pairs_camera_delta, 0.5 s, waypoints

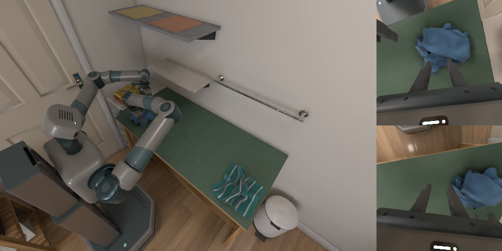R -335 -22 1242, 12 57 82, -52 -66 54, 45. L -350 -159 1350, -15 78 61, -64 -55 54, 45. Base. Camera 995, 2 -68 -73

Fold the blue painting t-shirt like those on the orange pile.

R: position x=-80 y=-33 z=+67 rotation rx=+0.2 ry=-3.4 rz=-6.3 | L: position x=+4 y=+12 z=+6 rotation rx=+0.3 ry=-7.5 rz=-4.7 | base forward=+0 left=+0 turn_left=+0.0
